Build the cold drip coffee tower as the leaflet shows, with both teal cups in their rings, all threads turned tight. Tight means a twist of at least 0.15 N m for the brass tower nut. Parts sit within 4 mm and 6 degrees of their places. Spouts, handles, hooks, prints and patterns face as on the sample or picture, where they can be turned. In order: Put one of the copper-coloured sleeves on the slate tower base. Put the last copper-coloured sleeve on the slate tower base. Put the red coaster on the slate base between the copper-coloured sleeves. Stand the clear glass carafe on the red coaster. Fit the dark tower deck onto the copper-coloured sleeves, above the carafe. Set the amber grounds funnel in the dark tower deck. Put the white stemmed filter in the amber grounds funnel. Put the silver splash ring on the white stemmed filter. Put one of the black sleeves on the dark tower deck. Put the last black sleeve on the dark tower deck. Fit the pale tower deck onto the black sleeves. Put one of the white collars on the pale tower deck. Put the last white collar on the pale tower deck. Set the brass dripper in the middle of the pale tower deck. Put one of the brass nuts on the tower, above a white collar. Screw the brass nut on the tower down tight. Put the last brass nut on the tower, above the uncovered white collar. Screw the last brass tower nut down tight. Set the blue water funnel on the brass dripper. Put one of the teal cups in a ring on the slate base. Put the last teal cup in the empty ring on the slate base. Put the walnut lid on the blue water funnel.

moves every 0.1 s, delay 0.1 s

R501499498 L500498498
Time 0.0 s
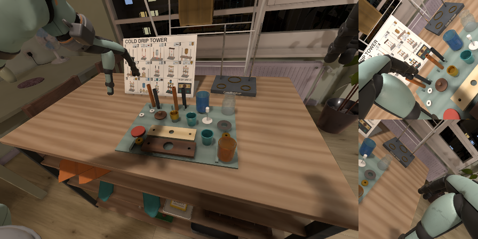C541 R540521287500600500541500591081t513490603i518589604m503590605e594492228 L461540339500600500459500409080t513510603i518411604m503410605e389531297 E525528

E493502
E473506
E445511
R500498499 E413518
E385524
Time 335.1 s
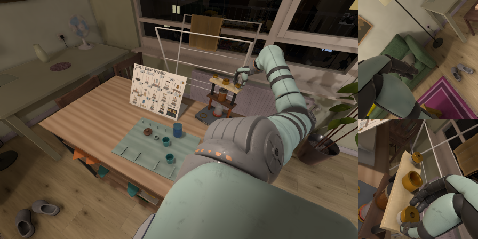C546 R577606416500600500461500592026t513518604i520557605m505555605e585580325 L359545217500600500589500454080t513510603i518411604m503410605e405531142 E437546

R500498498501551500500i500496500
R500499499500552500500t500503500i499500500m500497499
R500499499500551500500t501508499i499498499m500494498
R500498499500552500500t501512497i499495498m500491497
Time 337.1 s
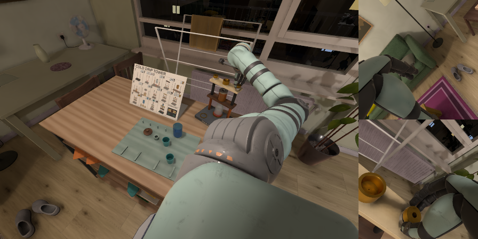C546 R577606416500600500572501569027t513519604i520557605m505559606e583577331 L359545217500600500589500454080t513510603i518411604m503410605e405531143 E437546

R500499500500448501500t500500501i500503500m500502499
R500499500500448501500t500499500m500502500
R500499499500449501500
R500499499500452501500i500498500m500498500
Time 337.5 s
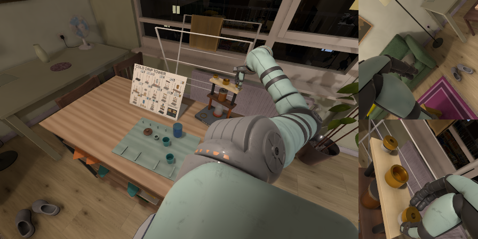C546 R577606416500600499502501600029t513518604i520559605m505560605e587579323 L359545217500600500589500454080t513510603i518411604m503410605e405531143 E437546

R500498500501468501500i500496500m500495500
R499498500501489500500t500499500i500496500
R499499499500518499500i500496500m500495500e503503494
R500499499499540500500i500496500m500495500
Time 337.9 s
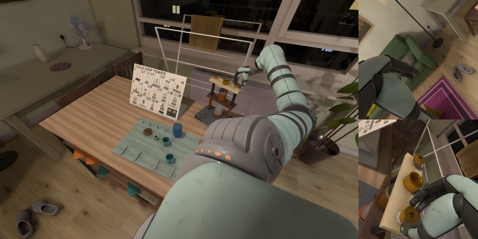C546 R577606416500600500457500590026t513518604i520556605m505557605e585579326 L359545217500600500589500454080t513510603i518411604m503410605e405531142 E437546

R499498499500549500500i500501500m500495500
R499498498500551500500t500501500i499500500m501500500e502495500
R499498498501552500500t500506499i499498499m500497498
R499499499500552500500t501511498i499494499m500494497
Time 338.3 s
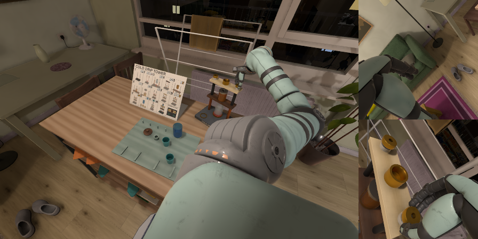C546 R577606416499600499523501597026t513517604i520555605m505555606e588578323 L359545217500600500589500454080t513510603i518411604m503410605e405531142 E437546

R500499499500552500500t501513498i499493499m499492497
R500498499500552499500t501511498i499494498
R500498498499552499500i499494498m500491497
R499498498499548499500t500508499i500496499m500493498
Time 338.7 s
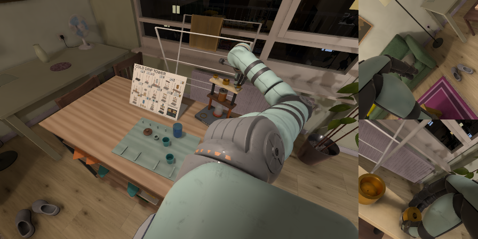C546 R577606416499600501585501552021t513521604i520553605m505556605e582574333 L359545217500600500589500454080t513510603i518411604m503410605e405531142 E437546

R499497498500532499500t500503499i500498500m500498499
R499497498500510500500t500499500i500501500m499500500
R499498498499483501500t501498500m500501500
R499498498499460500500t501498500i499502500m500501500
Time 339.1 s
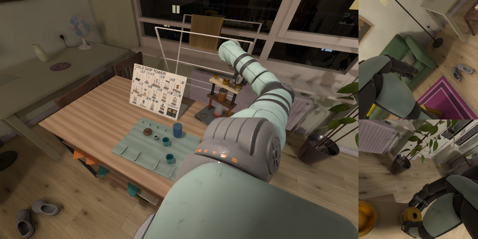C546 R578606416500600501600500508023t513520604i520554605m505557606e575570342 L359545217500600500589500454080t513510603i518411604m503410605e405531142 E437546

R500498498500450500500t500497500m500501499
R500498498500449500500t500499500i500501500
R500498499500448500500t500501500i500501500
R500499500500448500500
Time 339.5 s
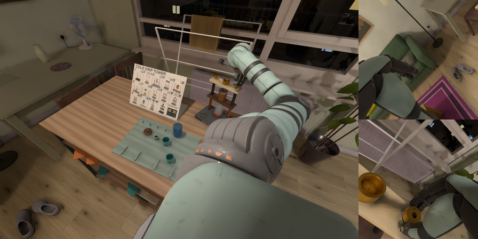C546 R577606416500600500572500569027t513518604i519557606m505559605e584576331 L359545217500600500589500454080t513510603i518411604m503410605e405531143 E437546

R500499500500449501500i500502500m500502500
R500499499500449501500i500503500
R500499499500449501500i500502500
R500499500500452501500t499499500i500496500m500497500
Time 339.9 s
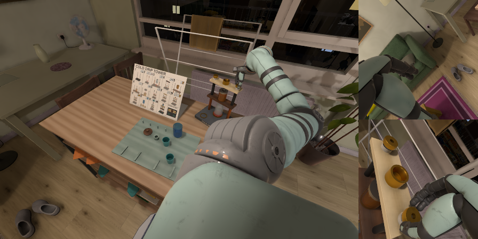C546 R577606416500600499502501600028t514519604i520558605m505560605e588579323 L359545217500600500589500454080t513510603i518411604m503410605e405531142 E437546

R500499500501468501500i500495500m500495500
R500499500501489500500i500494500
R499499500499517500500i500494500m500495500
R499498499499540500500i500499500m500495500e508499488
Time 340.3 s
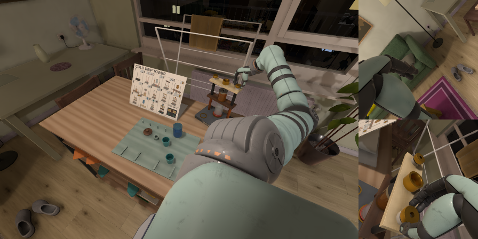C546 R577606416500600500457500590026t513517604i520555606m505556605e586579326 L359545217500600500589500454080t513510603i518411604m503410605e405531142 E437546

R499498498500550500500m500495500
R499498498500551500500i500497499m501500500
R499499499500551500500t501506499i500494498m500497498e496492511
R500499499500552499500t501511498i499492498m500493497
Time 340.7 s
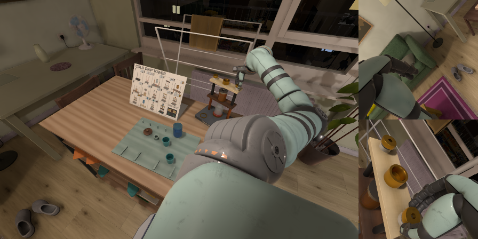C546 R577606416499600499523501597025t513517604i520554606m505555606e588576323 L359545217500600500589500454080t513510603i518411604m503410605e405531142 E437546

R500498499500552499500t501513498i499492498m499492497
R499498498500552500500
R499498498500552500500i499493498m500492497
R499497498500548499500m500491497
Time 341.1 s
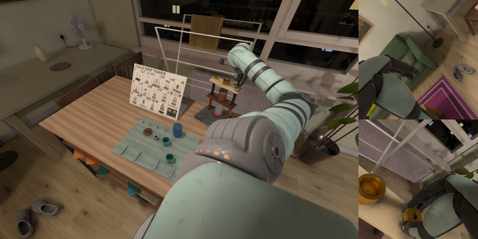C546 R577606416499600500585501552020t513520604i521551605m505555606e582572333 L359545217500600500589500454080t513510603i518411604m503410605e405531142 E437546

R499497498499530499500
hold
hold
R498497498500500500500
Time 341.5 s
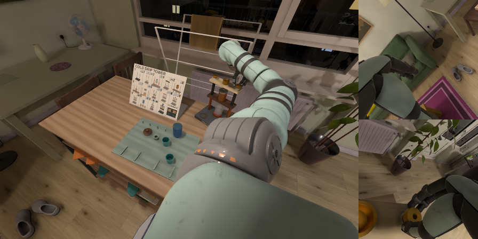C546 R578606416500600500600500509020t512520604i521551605m505555606e575568342 L359545216500600500589500454080t513510603i518411604m503410605e405531142 E437546

hold
hold
R498498498499501501500t502508498i498494498m500493497
R498498498499499501500t501503499i499498499m500498499
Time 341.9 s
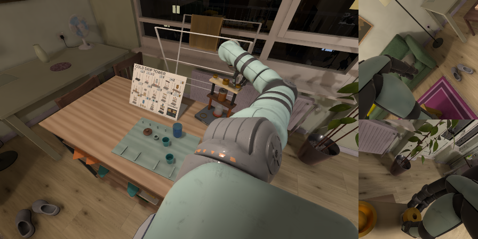C546 R577606416501600501600499508020t512520604i521551605m505555606e575568342 L359545216500600500589500454080t513510603i518411604m503410605e405531142 E437546

R497498498500481501500t500499500i500501500m500501500
R498498498500460501500t500499500i500501500m500501500
R499498498500450500500t500497500i500501500m500501500
R499498498500448500500t500497500i500501500m500501500
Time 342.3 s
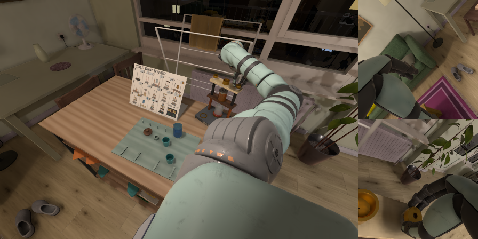C546 R577606416499600500593501536024t512520604i521553606m506558606e580571337 L359545216500600500589500454080t513510603i518411604m503410605e405531142 E437546

R500498498500448500500t500496500i500503499m500503499
R500498498500448500500t500498500i500503499
R500498498500448500500t500501500m500502500
R500498499500449501500i500504500
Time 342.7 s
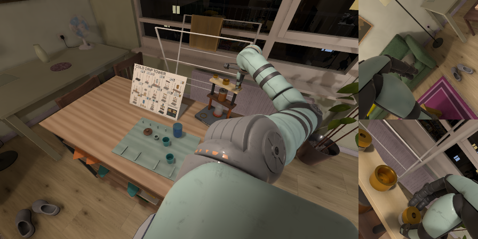C546 R577606416500600500540500592030t512516604i521556605m506560605e587576325 L359545217500600500589500454080t513510603i518411604m503410605e405531143 E437546

R500499499500449501500
R499499499500452500500t500503500i499498500m500496499
R499498500501468500500t500504500i499496500m500493499
R499498500500489500500t500504500i499496500
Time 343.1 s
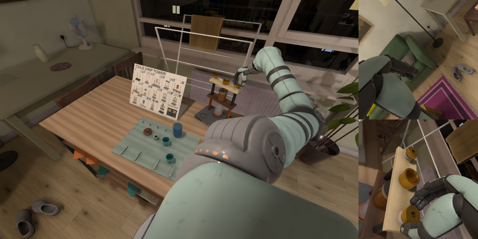C546 R577606416500600499466501594029t512518604i521559605m506560606e587578324 L359545217500600500589500454080t513510603i518411604m503410605e405531143 E437546

R499499499499517500500t500499500i500496500m500495500
R500499499500540500500i500496500m499500500e508499487
R500498498500550500500i500496500
R499498498500551500500t501505500i499499500m500497499
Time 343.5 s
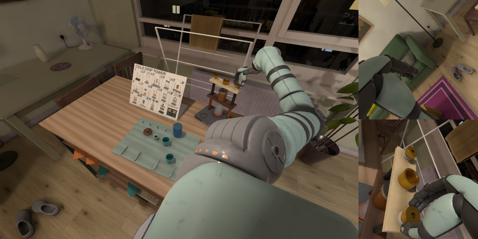C546 R577606416500600499485501599025t512518604i520554605m506556606e588577322 L359545217500600500589500454080t513510603i518411604m503410605e405531142 E437546

R500499499500552499500t501510499i499497499m500493498e497490511
R501499499500552499500t501514497i499495498m500491497
R500498498500552499500
R500498498500552499500i499495498m500491497
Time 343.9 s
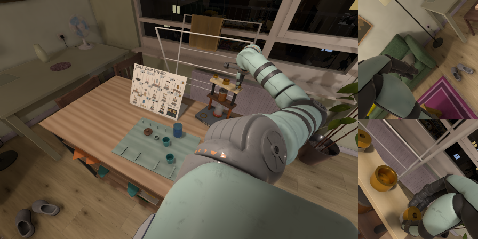C546 R577606416499600499558501581021t513522604i520554605m505557606e587573327 L359545217500600500589500454080t513510603i518411604m503410605e405531142 E437546

R500498498500552499500
R500498498500549499500t500507498i499496499m500493498
R500497498500532499500t500502500i500499500m500497500
R499497498500510500500t500499500i500501500m500501500
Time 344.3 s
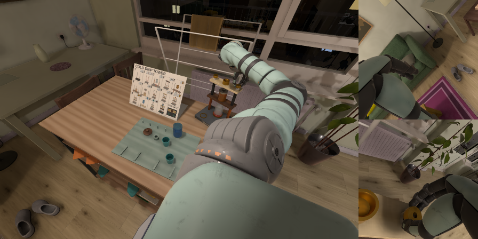C546 R577606416499600500598501518021t513522604i520554605m506557606e578566340 L359545217500600500589500454080t513510603i518411604m503410605e405531142 E437546

R499498498500482500500t500499500i500501500
R500498497499460500500t500498500i500502500m500501499
R500498497500451500500t500497500i500502500m500502500
R500498499500449500500t500498500
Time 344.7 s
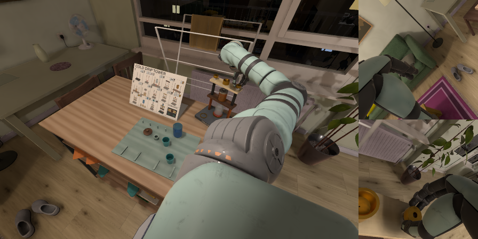C546 R577606415500600500593500536025t513521604i521556605m506560606e581568336 L359545216500600500589500454080t513510603i518411604m503410605e405531142 E437546

R500498499500448500500t501500500i500501500
R500499499500448500500t501500500i500502500
R500499500500448500500t500499500i500503500m500500499
R501499500500449501500
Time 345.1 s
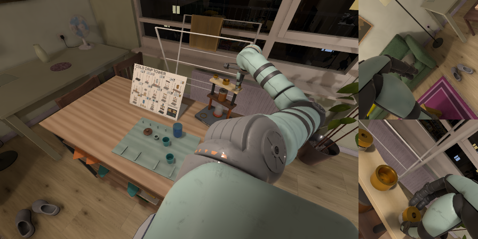C546 R577605416500600499540501592028t514519604i521558605m506561606e588575324 L359545217500600500589500454080t513510603i518411604m503410605e405531143 E437546

R501499499500449501500
R500498500501452501500t499502500i499497500m500497500
R499498500501468501500t499504500i499495500m500495500
R499498500500489500500t499500500m500495500
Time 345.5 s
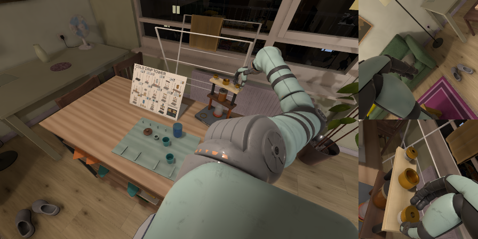C546 R577605416500600500467500594029t513518604i520560605m506560605e587577324 L359545217500600500589500454080t513510603i518411604m503410605e405531143 E437546

R499499499500517499500i500495500m500495500
R499499499500540499500i500495500m500495500e508499487
R500498499500550500500i500495500m500495500
R500498499500551500500t501504500i500499500m499498499
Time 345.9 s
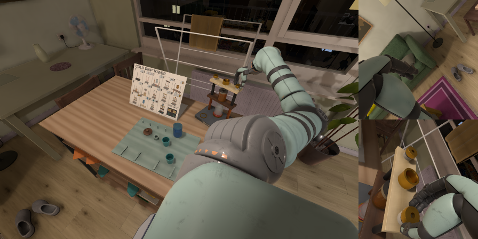C546 R577606416500600499485501599025t512518604i520554606m506555606e589577322 L359545217500600500589500454080t513510603i518411604m503410605e405531142 E437546

R499499499500551500500t502510499i499497499m499496498
R500499499500552500500t501514497i499495498m499493497
R500499498500552499500i499494498m500492497
R499498498500552499500
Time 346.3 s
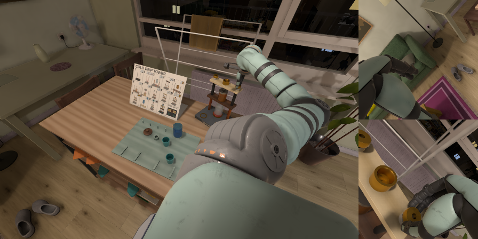C546 R577606416499600500559501581021t513521604i520553605m505555606e588571327 L359545217500600500589500454080t513510603i518411604m503410605e405531142 E437546

R499498499500552499500t500510498i499494498
R499498499499548499500
R499497498499530500500
R499497498500510500500
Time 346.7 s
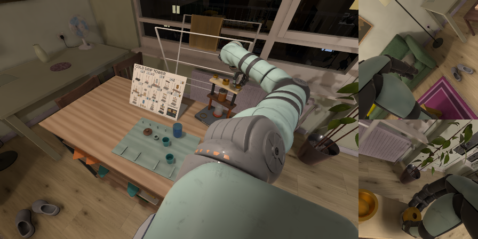C546 R577606416500600500598500518021t512521604i520553605m506556606e578564340 L359545217500600500589500454080t513510603i518411604m503410605e405531142 E437546

hold
R499498498500500500500
R498498498
hold
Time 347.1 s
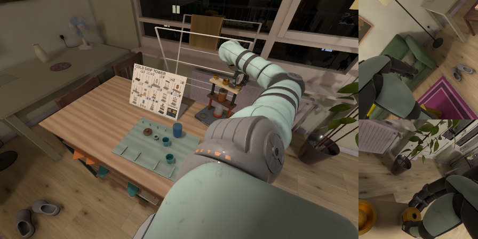C546 R577606416500600501600500509021t512521604i520553605m506556606e577563342 L359545216500600500589500454080t513510603i518411604m503410605e405531142 E437546

R499498499500500500500
hold
hold
hold
R500498499500500500500
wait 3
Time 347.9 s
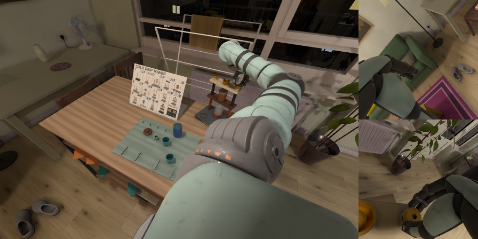C546 R578606416500600501600500508021t512521604i520553605m506556606e577563342 L359545217500600500589500454080t513510603i518411604m503410605e405531142 E437546

R499498499
R498498499500502500500t501505499i499498500m500496499
R498498498499503500500t500499500i500501500m500500501
Rm500501500
R498498499t500498500i500501499m500501499
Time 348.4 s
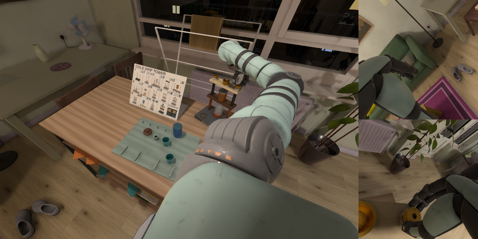C546 R577606416500600500600500506023t512520604i520554606m506557606e576562343 L359545217500600500589500454080t513510603i518411604m503410605e405531142 E437546

Rt500498500i500501500m500502499
Rt500496500i500503500m500503500
Rt500497500i500503500m500503500
Ri500503500
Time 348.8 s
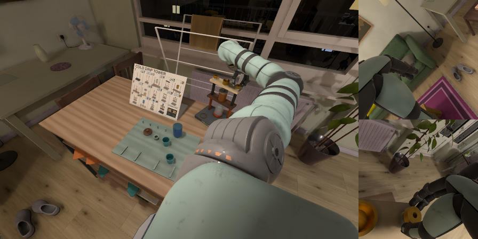C546 R577606416500600500600500506028t512518604i520557605m506560606e576562343 L359545217500600500589500454080t513510603i518411604m503410605e405531142 E437546

R500498499500494500500i500503500
R500498499500481500500t501501500
R501498498500472500500
R501498497500470501500m499500499
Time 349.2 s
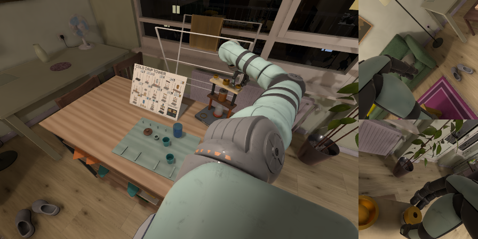C546 R577606416500600500598500519032t512516604i520560605m506562606e578564340 L359545217500600500589500454080t513510603i518411604m503410605e405531142 E437546

R500498497500470501500
R500498498501470500500
R500498499501470500500
R500498499500470500500
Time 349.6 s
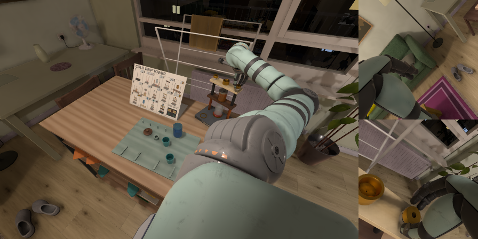C546 R577606415500600500580500560031t512517604i520561605m505562605e585569331 L359545217500600500589500454080t513510603i518411604m503410605e405531142 E437546

R499499499500470500500
R500499499500470500500
R500498498500477500500
R500498498500489500500
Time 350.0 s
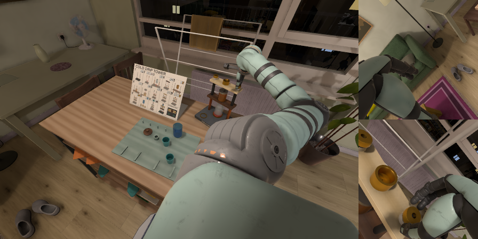C546 R577606415500600500545500590031t512517604i520561605m505562605e589573324 L359545217500600500589500454080t513510603i518411604m503410605e405531142 E437546

hold
hold
R499499500t500505500i500495500m500496500
hold
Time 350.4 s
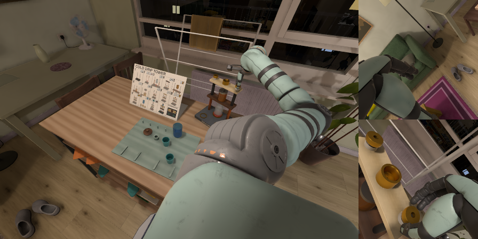C546 R577605415499600500536500593031t512517604i520561605m505562605e589574323 L359545217500600500589500454080t513510603i518411604m503410605e405531142 E437546

Ri500495500m500496500
Rt500499500i500495500m500496500
Ri500495500m500496500
Rt501507499i499497499m500498499
